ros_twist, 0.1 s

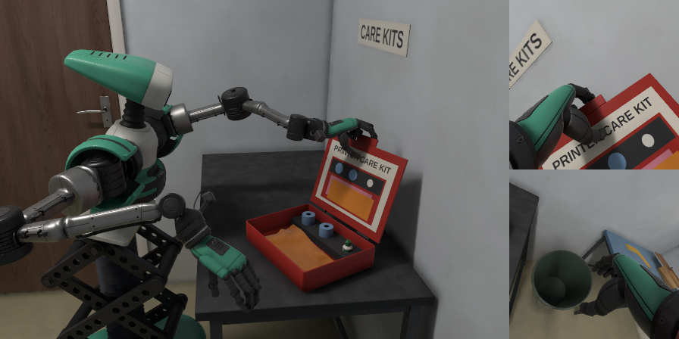R 429 -467 160, 8 -2 -100, 94 -34 9, 70, tips 15 4 125, 21 89 125, 4 90 126, -12 90 122, -28 92 108. L 758 58 307, 67 16 -73, -68 -28 -68, 52, tips 15 -14 125, 23 -81 126, 6 -80 126, -10 -40 66, -21 -39 59. Base. Camera 531 -1169 716, -8 93 -37, 100 8 0

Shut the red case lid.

right_twist: {linear: {x: 0.000, y: 0.000, z: 0.000}, angular: {x: 0.00, y: 0.00, z: 0.00}}
right_gripper: {position: 0.070}
right_thumb: {thumb_x: 0.000, thumb_y: 0.000, thumb_z: 0.000}
right_index: {index_x: 0.000, index_y: 0.000, index_z: 0.000}
right_middle: {middle_x: 0.000, middle_y: 0.000, middle_z: 0.000}
right_ring: {ring_x: 0.000, ring_y: 0.000, ring_z: 0.000}
right_little: {little_x: 0.000, little_y: 0.000, little_z: 0.000}
left_twist: {linear: {x: -0.147, y: -0.105, z: 0.044}, angular: {x: -0.06, y: -0.13, z: -0.26}}
left_gripper: {position: 0.035}
left_thumb: {thumb_x: 0.000, thumb_y: 0.016, thumb_z: -0.005}
left_index: {index_x: 0.001, index_y: -0.029, index_z: -0.005}
left_middle: {middle_x: 0.000, middle_y: -0.024, middle_z: -0.006}
left_ring: {ring_x: 0.000, ring_y: 0.000, ring_z: 0.000}
left_little: {little_x: 0.000, little_y: 0.000, little_z: 0.000}
cmd_vel: {linear: {x: 0.000, y: 0.000}, angular: {z: 0.00}}
